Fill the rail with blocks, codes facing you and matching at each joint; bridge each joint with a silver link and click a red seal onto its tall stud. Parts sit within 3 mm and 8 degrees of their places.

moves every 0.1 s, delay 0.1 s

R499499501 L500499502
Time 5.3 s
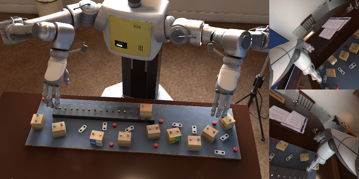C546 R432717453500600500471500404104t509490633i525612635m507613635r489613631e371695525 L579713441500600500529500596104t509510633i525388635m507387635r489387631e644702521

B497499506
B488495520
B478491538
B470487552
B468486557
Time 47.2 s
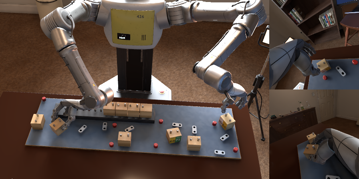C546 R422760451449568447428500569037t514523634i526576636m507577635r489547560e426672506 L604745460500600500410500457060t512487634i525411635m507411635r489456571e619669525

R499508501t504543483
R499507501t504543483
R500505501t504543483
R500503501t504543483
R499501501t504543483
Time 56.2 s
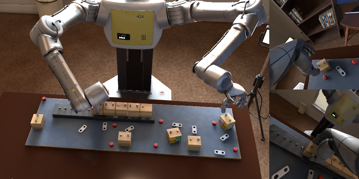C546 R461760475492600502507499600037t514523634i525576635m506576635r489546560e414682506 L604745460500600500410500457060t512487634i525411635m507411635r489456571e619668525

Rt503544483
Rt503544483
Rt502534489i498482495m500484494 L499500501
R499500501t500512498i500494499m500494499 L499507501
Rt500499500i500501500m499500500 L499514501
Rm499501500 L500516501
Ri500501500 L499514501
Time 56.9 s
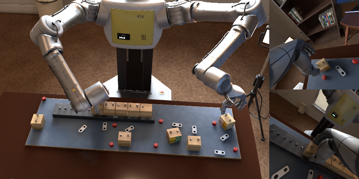C546 R461760475492600502507499600040t514521634i526577636m507577636r489546560e414682506 L604748461500600500410500457060t512487634i525411635m507411635r489456571e619670524

Rt500500499i500501500m500501500 L499508501
R499499501t500498500i500503500m500503500
R499497501t499494500i500507500m501507500r500499503
R499493501500501501500t499492500i500509500m501509500r500498506
R495478502500504501500i500508500m501509500r500498508
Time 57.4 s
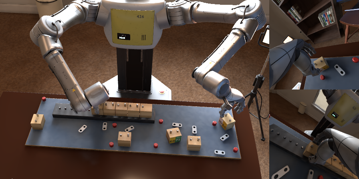C546 R461760475492600502507499600047t513518634i525581636m506581636r489546561e414681506 L604753460500600500410500457060t512487634i525411635m507411635r489456571e619672523

R488462502499508500500t500497500i500504500m500504500r500498507
R473457503499519499500r500499505
R459461504500531499500r500500503e457482527
R450473504500537498500
R448482504499539498500
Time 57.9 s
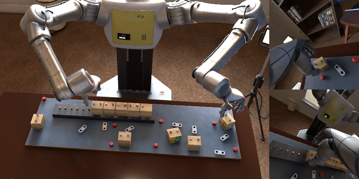C546 R451743476493600503534500594060t512512634i526588636m507589636r489543570e401673515 L604753460500600500410500457060t512487634i525411635m507411635r489456571e619672523

R447491504499540499500
R447495505499539499500
R447499505499539499500e458502543
R448501505499539499500
R449502505499539500500e463510545
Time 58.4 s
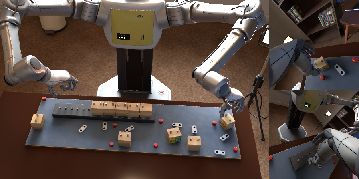C546 R423738477498600504588500547060t512512634i526588636m507589636r489544571e374671538 L604752460500600500410500457060t512487634i525411635m507411635r489456571e619672523

R449503505499539500500e467512545
R449504504499539500500e473510545
R450505505498539501500e477509546
R449505505498539501500e480512545
R450504505498539501500
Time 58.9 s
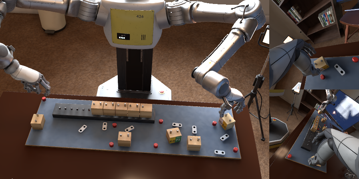C546 R395740479501600503597500475060t512512634i526588636m507589636r489544571e357676564 L604752460500600500410500457060t512487634i525411635m507411635r489456571e619672523

R451504505499538501500
R454503504499536501500
R463501503499529502500
R473500502499521502500
R486499502499511501500
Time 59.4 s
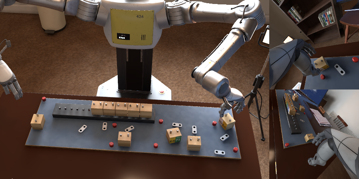C546 R370743481501600500560500420060t512512634i526588636m507589636r489544571e351681584 L603752461500600500410500457060t512487634i525411635m507411635r489456571e619672523

R496498501500504501500
hold
hold
hold
hold
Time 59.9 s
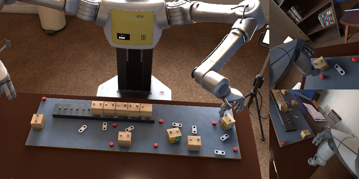C546 R366742481500600500551500414060t512512634i526588636m507589636r489544571e350681586 L603752460500600500410500457060t512487634i525411635m507411635r489456571e619672523

R502499501 L501500501
R503499501 L502500501
hold
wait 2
L501514502
L501527502
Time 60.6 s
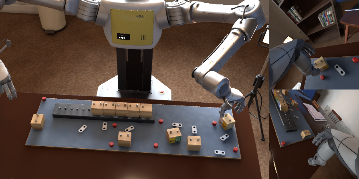C546 R367743481500600500551500414060t512512634i526588636m507589636r489544571e350681586 L604752460500600500410500457060t512487634i525411635m507411635r489456571e619672523

L501529501
L501522501
L501512501
hold
L500500501
